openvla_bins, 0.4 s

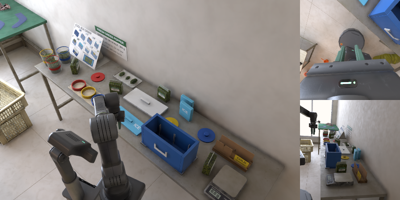R -199 157 1488, 0 70 71, 100 3 -2, 30. Base. Camera 2261, 0 -70 -71

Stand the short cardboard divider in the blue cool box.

218 137 138 128 106 108 71 128 128 128
